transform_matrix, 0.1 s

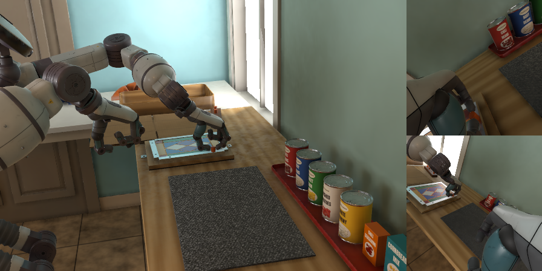R 479 -441 221, -4 17 -98, 96 28 1, 18, tips 24 31 134, 25 86 135, 9 54 92. L 825 -101 35, 7 1 -100, -100 7 -6, 8, tips 24 -36 132, 27 -73 135, 9 -55 78. Camera 448 -1509 641, 22 91 -35, 97 -26 -6
right matrix: -0.273 0.961 -0.040 0.479 0.946 0.276 0.169 -0.441 0.174 0.009 -0.985 0.221; gripper: 0.018; thumb: 0.024 0.031 0.134; index: 0.025 0.086 0.135; middle: 0.009 0.054 0.092
left matrix: -0.067 -0.996 0.065 0.825 -0.998 0.068 0.006 -0.101 -0.011 -0.065 -0.998 0.035; gripper: 0.008; thumb: 0.024 -0.036 0.132; index: 0.027 -0.073 0.135; middle: 0.009 -0.055 0.078

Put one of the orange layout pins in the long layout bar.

right matrix: -0.274 0.961 -0.040 0.479 0.946 0.276 0.169 -0.441 0.174 0.009 -0.985 0.221; gripper: 0.019; middle: 0.009 0.054 0.093
left matrix: -0.067 -0.996 0.065 0.825 -0.998 0.068 0.006 -0.099 -0.011 -0.065 -0.998 0.051; gripper: 0.021; thumb: 0.024 -0.028 0.133; index: 0.025 -0.085 0.135; middle: 0.009 -0.055 0.085
